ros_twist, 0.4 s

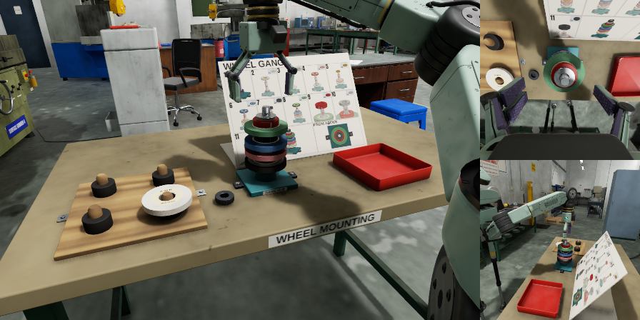R 747 -86 207, 0 0 -100, -14 -99 0, 112. Base. Camera 188 247 359, 81 -40 -42, -45 -89 -3

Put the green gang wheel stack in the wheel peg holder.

twist: {linear: {x: 0.004, y: -0.018, z: -0.133}, angular: {x: 0.01, y: 0.01, z: -0.06}}
gripper: {position: 0.112}
cmd_vel: {linear: {x: 0.000, y: 0.000}, angular: {z: 0.000}}
